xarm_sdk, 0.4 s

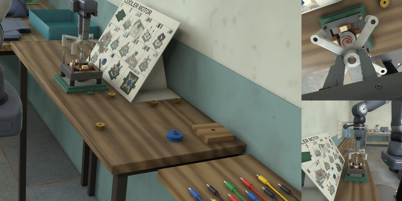R 438 234 1003, 0 -1 -100, 2 -100 1, 27. Camera -128 -1303 1442, 45 81 -37, 89 -44 10
arm.set_servo_cartesian([437.6, 233.9, 1003.1, 179.5, -0.1, 1.2])
arm.set_gripper_position(212)

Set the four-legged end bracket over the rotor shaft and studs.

arm.set_servo_cartesian([441.0, 245.9, 988.3, 179.9, 0.2, 0.7])
arm.set_gripper_position(2)
